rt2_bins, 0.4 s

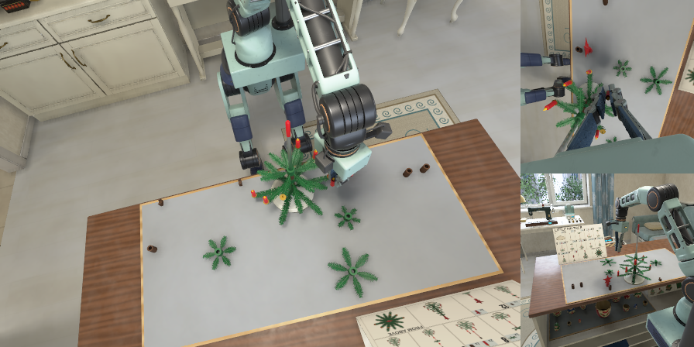R 598 86 227, -4 9 -100, 95 33 -1, 11. Camera 842 -82 849, -44 -1 -90, 23 97 -13

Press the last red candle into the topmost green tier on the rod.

0 134 61 145 128 128 99 255
